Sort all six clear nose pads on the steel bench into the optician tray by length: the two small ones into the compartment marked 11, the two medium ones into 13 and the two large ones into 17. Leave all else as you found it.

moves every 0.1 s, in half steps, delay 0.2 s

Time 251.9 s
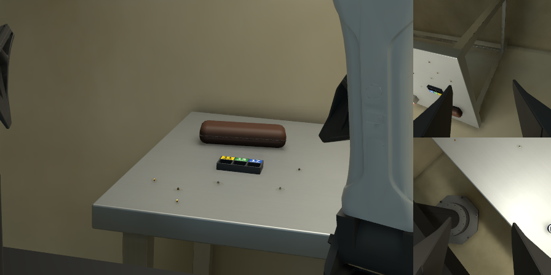C516 R544552437463587532585518550075 L437558451545584532411538525075

hold
R496500500502492496500 L502498502500502500500
R490500503505482489500 L505496505502506502500
R479500509510464481500 L507494509506512503500
R467502512514448470500 L510490513508518503500
R462504515518434464500 L512486519510524503500
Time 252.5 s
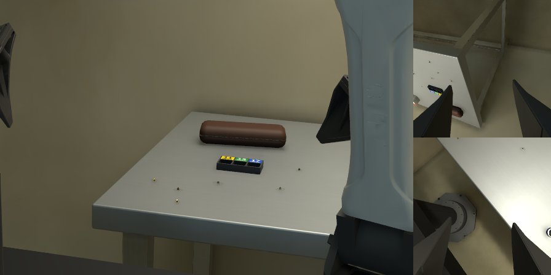C516 R542552438464588531581513557075 L438558451545584532411538527075

R460506517519426459500 L517484520511526505500
R460506517521422459500 L517484520513528505500
R460506517521422459500 L516484518513528505500
R458508517521422459500 L516486518513528505500
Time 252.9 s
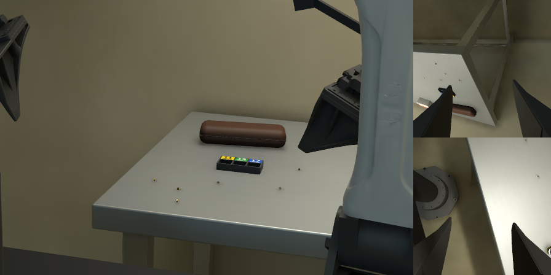C516 R535552441472592528550489586075 L440555455547583530415533542075

R456510517521422459500 L516486518511526505500
R456510515521424461500 L516486518511526505500
R456510517521424461500 L516484518512528503500
R456510517523424461500 L516484518512528503500
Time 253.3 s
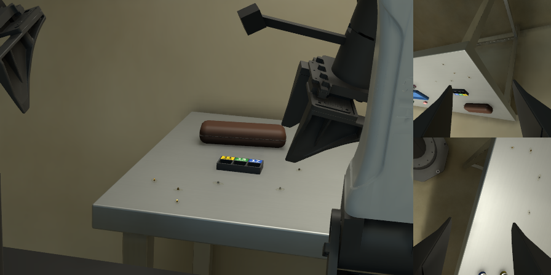C516 R526554444482594529497470595075 L443553459549582529423526558075

R456510519524424463500 L514486516513528505500
R456512519524426463500 L514486518513526505500
R455512524524426463500 L516486518513526505500
R455514524525428461500 L516486518512526503500
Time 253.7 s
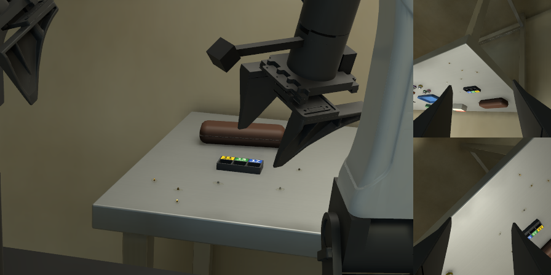C516 R518556446489593535446464576075 L445550462552581527434519572075

R453514524525428461500 L516486518512528503500
R452514522526430463500 L514486518513528505500
R454516518526432463500 L514486518513526505500
R454518518526434465500 L514486516512526503500
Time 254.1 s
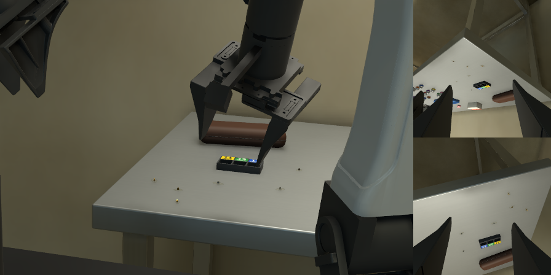C516 R509559450492589546411474536075 L448547466555580525446511584075

R456518517524440467500 L514488514510524503500
R463514515519454474500 L512490513508520503500
R475510511514466480500 L507492509506514501500
R487506508508480487500 L504496503504508500500
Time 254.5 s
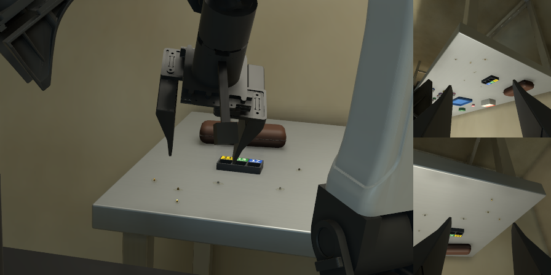C516 R501562454490582556400492494075 L451545470557579523460503591075

R495504505 L502498500
hold
L502498500500502500500
hold
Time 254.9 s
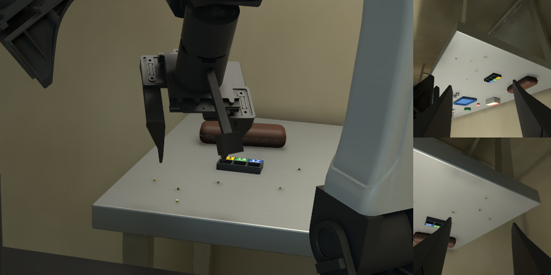C516 R498563455489580559402500482075 L451544471557579522463500593075

R500502502502500500460
R497508510502500500460
R493514525502500500460
R487526540504502500462
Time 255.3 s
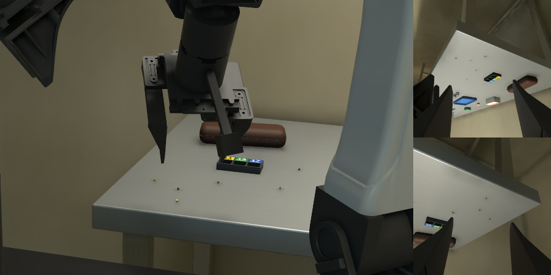C516 R498563455489580559402499482060 L451544471557579522464500593075

R482536553
R482544555504502500500
R486546548
R490542533504502500500
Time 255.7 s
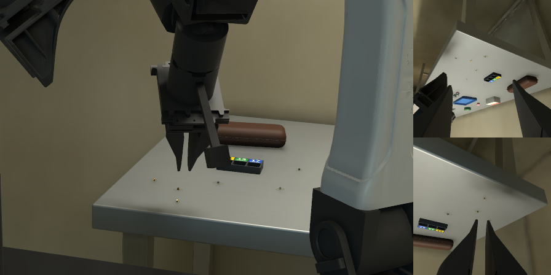C516 R495569463490579560401500483011 L451544471557579522464500593075

R494536519
R497526510
R498518504
R500510504
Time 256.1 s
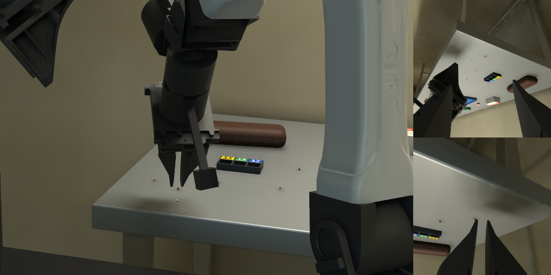C516 R493576467490578561401500484011 L451544471557579522464500593075

R502506502
hold
hold
R500502502
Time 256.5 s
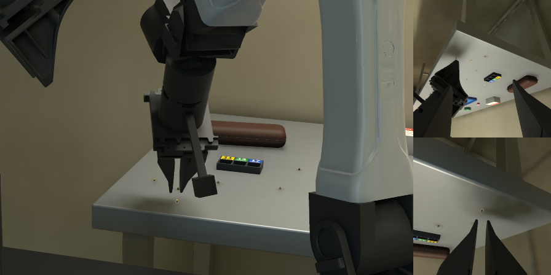C516 R493577467490578561401500484011 L451544471557579522464500593075

R502512504
R504520503500500502500
R502520504
R500514504
R500510502
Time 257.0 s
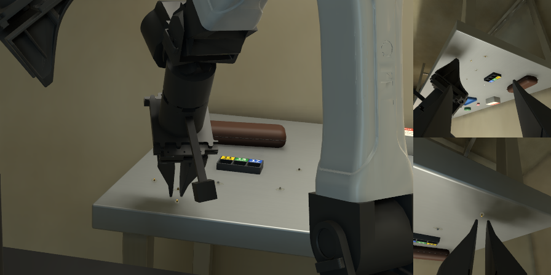C516 R493579468490578561401500484011 L451544471557579522464500593075

hold
hold
R500508498500498500497
hold
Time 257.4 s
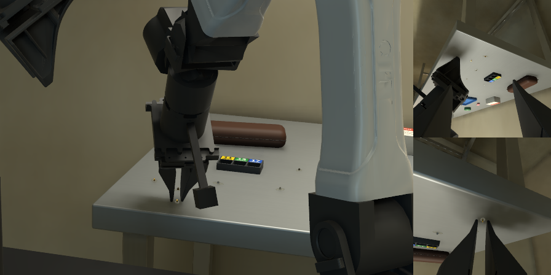C516 R494581468489578561401499484011 L451544471558579522464500593075

R500508496
hold
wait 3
R500508498498500498497
R500506498
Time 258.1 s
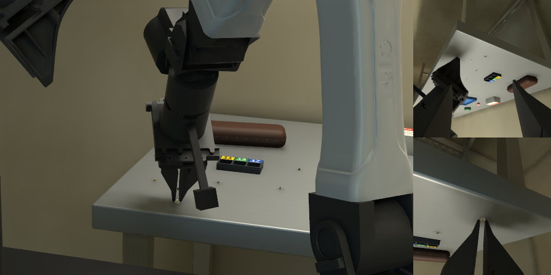C516 R494581468489578562401499484006 L451544471558579522464500593075

hold
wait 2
R502496496498500500509
R504484498498498500500
R505474505498484498509
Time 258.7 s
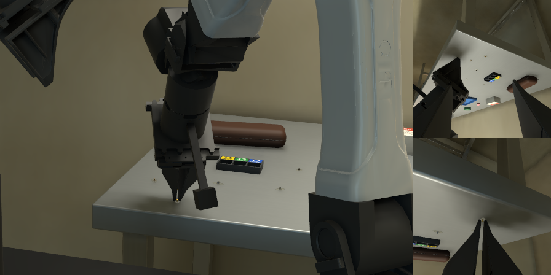C516 R493581468489577562401499484004 L451544471558579522464500593075

R509468521500470498509
R515470540502454500500
R523476556500446500509
R529484571500440500500
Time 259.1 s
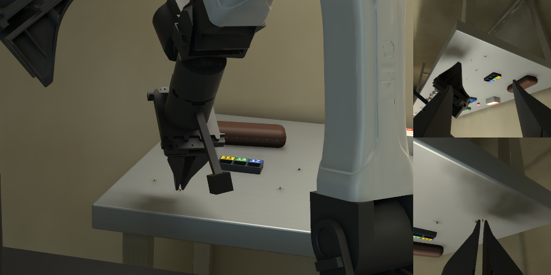C516 R495576471482578560404500472005 L451544471558579522464500593075

R534490578500438498500
R538496580500438498500
R540500578500438498500
R539504574500440498500
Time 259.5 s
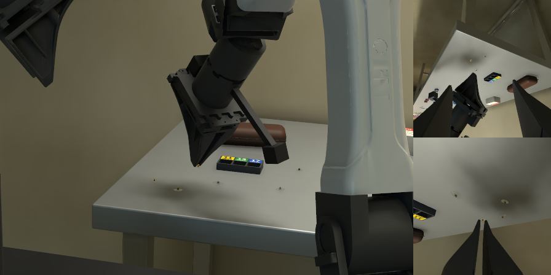C516 R500573485461577550422501437005 L451544471558579522464500593075

R535504570500440498500
R529508559498444500500
R524512547498448500500
R516516532498458500500
